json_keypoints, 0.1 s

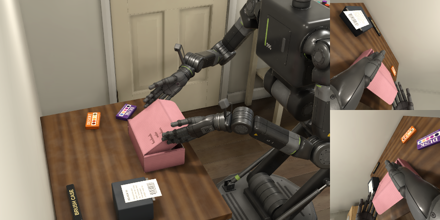R 467 -58 946, 34 94 0, 82 -29 -49, 30, tips 55 104 74, 27 144 97, 6 154 101, -18 147 95, -39 121 88. L 467 67 948, 32 -95 -1, -83 -29 48, 29, tips 56 -104 74, 27 -144 97, 4 -152 104, -19 -146 96, -40 -123 85. Base. Camera 896 1161 1772, -26 -78 -57, -95 32 0
{"right": {"points": [427.1, -170.8, 946.7, 446.7, -50.4, 958.5, 488.0, -65.1, 934.0], "thumb": [55.3, 103.8, 74.0], "index": [26.7, 143.8, 97.0], "middle": [5.7, 154.2, 101.0], "ring": [-18.5, 146.6, 95.3], "little": [-39.0, 121.0, 87.8]}, "left": {"points": [428.3, 181.0, 949.4, 446.8, 60.3, 960.1, 487.6, 74.5, 936.5], "thumb": [55.7, -103.6, 74.4], "index": [27.0, -143.5, 96.9], "middle": [4.3, -152.2, 103.9], "ring": [-19.2, -146.0, 96.4], "little": [-39.7, -122.7, 85.2]}, "base": [0.0, 0.0, 0.000]}

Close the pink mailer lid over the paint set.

{"right": {"points": [417.7, -168.4, 930.9, 435.6, -48.0, 945.2, 478.1, -62.1, 922.0], "thumb": [55.3, 103.8, 74.1], "index": [26.6, 143.8, 97.0], "middle": [4.2, 153.7, 101.4], "ring": [-20.4, 140.6, 102.1], "little": [-39.7, 123.1, 84.2]}, "left": {"points": [419.6, 178.4, 932.6, 437.7, 58.2, 945.9, 477.2, 70.9, 924.2], "index": [27.1, -143.0, 97.1], "middle": [2.3, -151.1, 104.5], "ring": [-20.0, -138.2, 104.2], "little": [-39.7, -122.3, 85.6]}}
